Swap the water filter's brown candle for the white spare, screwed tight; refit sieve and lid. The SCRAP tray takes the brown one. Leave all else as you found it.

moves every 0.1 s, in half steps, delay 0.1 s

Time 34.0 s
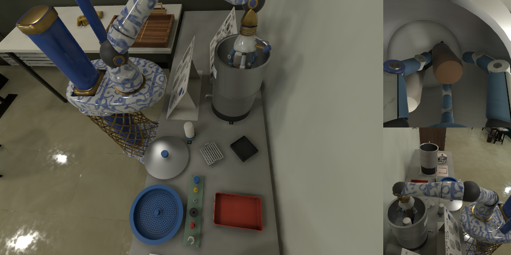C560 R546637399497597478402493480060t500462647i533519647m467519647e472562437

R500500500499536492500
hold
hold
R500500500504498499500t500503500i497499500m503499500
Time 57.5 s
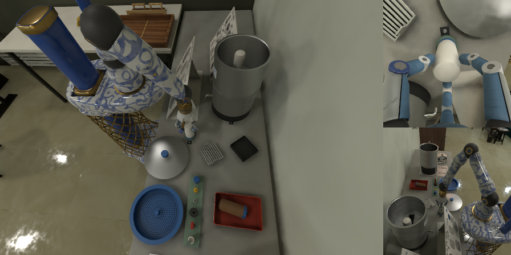C560 R484690360500600500428500569046t500468647i527516648m474515648e445556353

R500452500t500530485i464479476m535480476
R500424500500498500500t500533483i461478472m539478472
R500400500
R500386500500496500500i461477472
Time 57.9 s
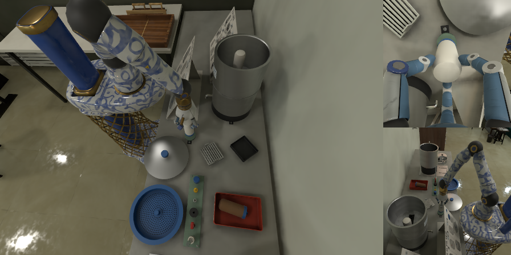C560 R484680360500600500427500569042t500470646i525515646m476514646e438550356

R500378500500494500500
R500376500500492500500
R500374500502492500500
R500376500502494502500e453468569
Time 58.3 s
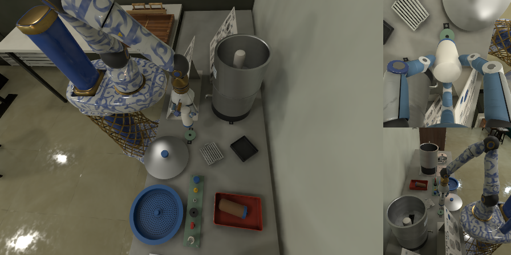C560 R484657360500600499425501566042t500470646i525515646m476514646e422538369

R500374500502492502500e457478558
R500374500502492502500e448494519
R502376500502494500500e445510473
R509374503500494500500e463510472
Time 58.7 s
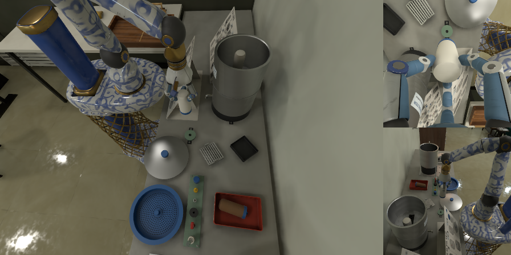C560 R484626360500600500421500561042t500470646i525515646m476514646e411533381

R520378511500492500500e495502495
R543392529502490502500e531494513
R566408540502490502500
R581434549500492500500e576500503
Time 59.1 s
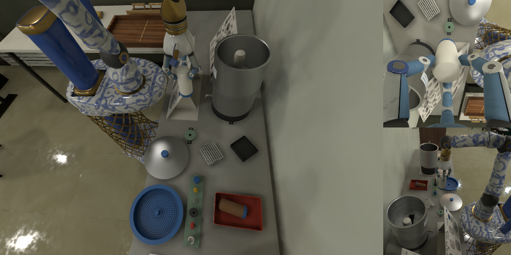C560 R489600363500600500417500556042t500470646i525515646m476514646e409533379

R593456557500492500500e585514476
R599478560500492500500e597528461
R604494564500492498500
R607500569500492498500
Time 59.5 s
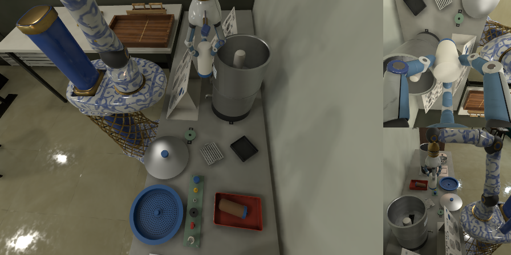C560 R508590375499600500414499551042t500470646i525515646m476514646e428536375

R607500569500494498500
R604502566502494498500i461476471
R600504562502492498500
R582518551
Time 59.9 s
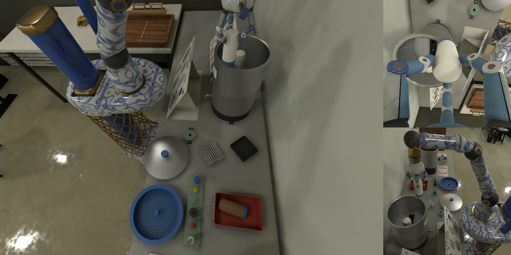C560 R532590389499600500412499547042t500470646i525515646m476514646e455547376

R559538539500496498500
R534564521
R516590510
R504604501e493512461
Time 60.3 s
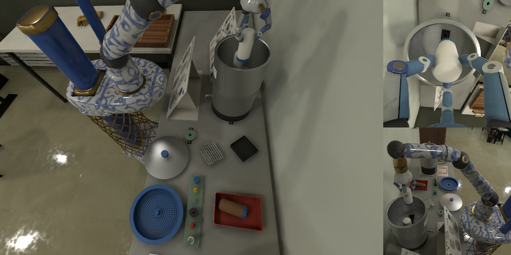C560 R546599398499600500410499544042t500470646i525515646m476514646e469556381

R500612500
R500598500
R498578500
R498556500
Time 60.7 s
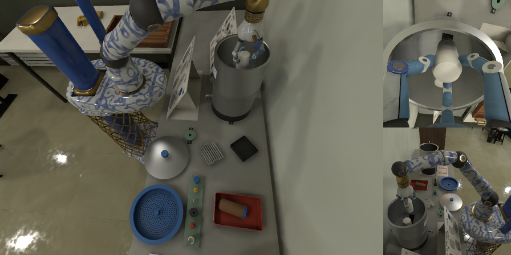C560 R546623398499600500410499544042t500470646i525515646m476514646e469559374

R500540500
R500520500
hold
hold
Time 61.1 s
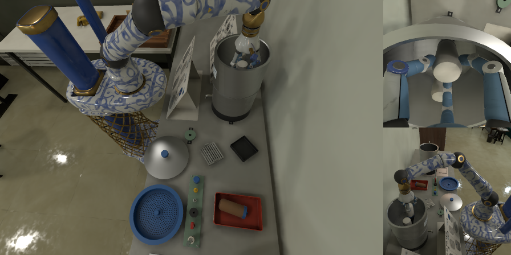C560 R546632399499600500410499543042t500470646i526515646m476514646e470561373

hold
hold
R498502500
R498506500
R500508500
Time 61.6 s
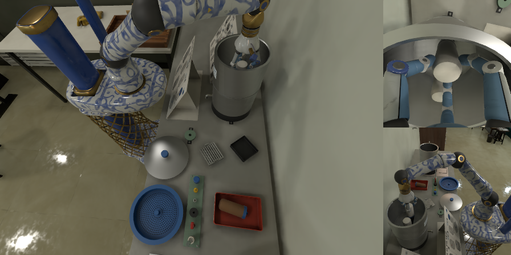C560 R546633399500600500410500543042t500470646i525515646m476514646e470561372

R500508500
R500508500
R500508500
R500508500
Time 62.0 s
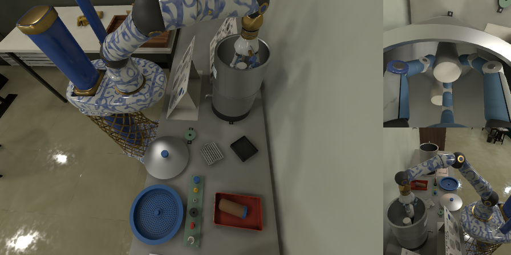C560 R546635399500600500410500543042t500470646i526515646m476514646e470561372

R500508500
R500510498
R500498500m537476473
R502498500
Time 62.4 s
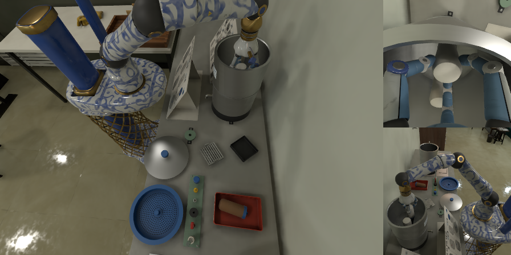C560 R546636399500600500410500543042t500470645i525515646m476514646e470562372

hold
hold
hold
hold
R502500498500518500500
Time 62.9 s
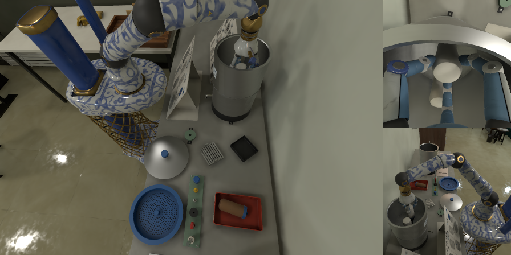C560 R546636399500600500410500543042t500470645i525515646m476514646e470562372

R502502498500536500500t500526488i466479478m532480479
R502502498500552500500t500522491i472481483m527483484
R500502500500564498500t500518494i475483487m523485488
R500502500489568498500t500516495i478485489m521486490
